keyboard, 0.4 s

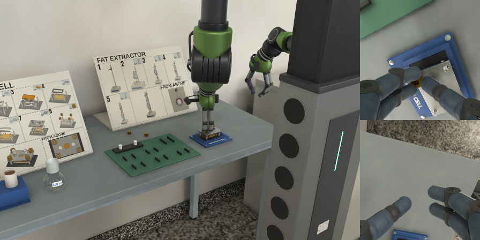R 328 539 1529, 0 100 0, 80 0 -59, 20, tips 0 -19 146, 12 18 146, -12 18 146. L 114 628 1354, 3 100 -7, -8 7 99, 1, tips 0 9 145, 12 -8 145, -12 -10 146. Base. Camera 681, 1 40 92, 100 -2 0

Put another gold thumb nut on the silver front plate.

L> r3 s1 i1 z2 thumb 0 4 1 index 0 -3 1 middle 0 -9 3
